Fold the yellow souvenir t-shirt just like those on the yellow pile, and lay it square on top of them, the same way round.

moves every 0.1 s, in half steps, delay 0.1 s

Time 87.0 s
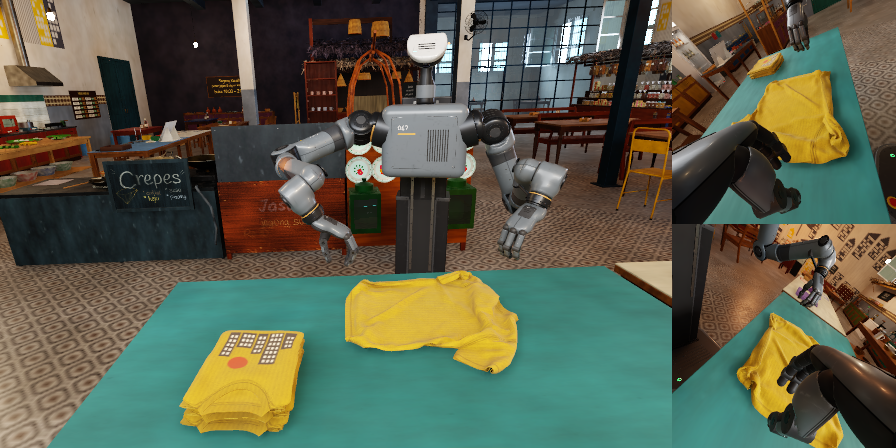C518 R494611498500600504599500489036t517521623i526573625m506573625r485573621e455555582 L623611504502599517581489558036t517480624i526427625m506426625r485427621e661598587

R471496476496506501500 L546496480490510502500
R480498485 L533498485494508501500
R488500493498502500500 L517500494
hold
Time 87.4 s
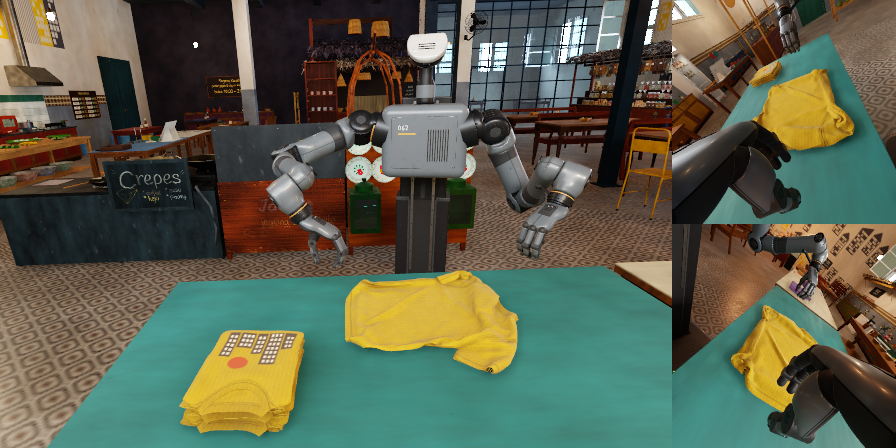C518 R487610493500600501599500484036t517521623i526573625m506573625r485573621e456554580 L634610499500600509586495551036t517480624i526427625m506426625r485427621e664596585

hold
hold
R515500500500502500500 L498500492500498500500
R531500500500506500500 L494500483498496500500
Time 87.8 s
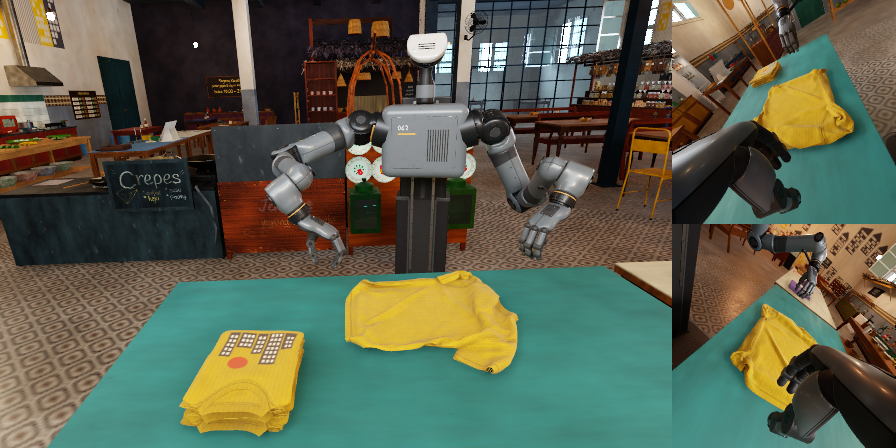C518 R487610493500600500599500484036t517521623i526573625m506573625r485573621e455554580 L634610499501600509586495551036t517480624i526427625m506426625r485427621e664596585

R550500504500510500500 L489500472498494500500
R566500506500512500500t500499500m500501500 L485500465498492500500r500499500e488508470
R578500507500514500500 L483500457498490499500
R586502507500518500500 L480500454496488499500
